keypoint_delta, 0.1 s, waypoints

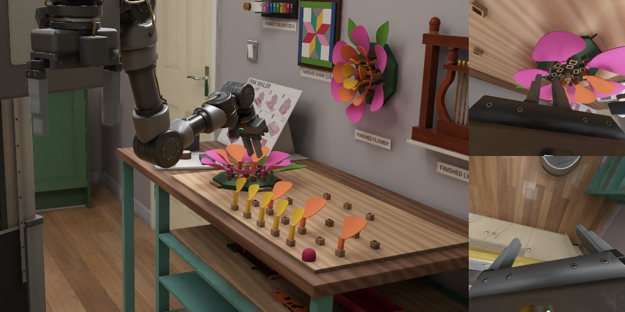R -205 172 907, 0 100 0, 59 0 81, 110. L 72 462 1994, 27 88 39, -80 -2 60, 21. Base. Camera 1432, 1 23 97, 100 -2 0

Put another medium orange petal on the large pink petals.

R500500500 L507502380509504491501505482 B501500500
